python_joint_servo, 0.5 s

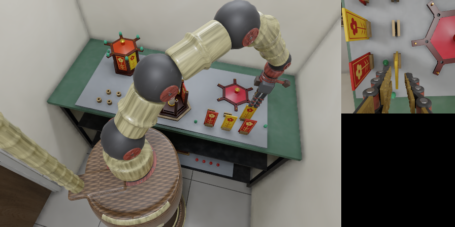R joints 69 33 30 72 0 45 -135, 268 -622 183, 0 1 -100, 91 -41 -1, 22. Torso joints 344. Base. Camera -259 -82 1039, 52 -11 -84, -19 -98 2
arm.servo_j([1.205, 0.578, 0.520, 1.259, -0.001, 0.785, -2.354])
arm.gripper.move(0.022)
torso.move(0.344)
base.move(0.000, 0.000, 0.000)

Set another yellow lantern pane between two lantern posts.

arm.servo_j([1.212, 0.625, 0.542, 1.246, -0.002, 0.727, -2.359])
arm.gripper.move(0.013)
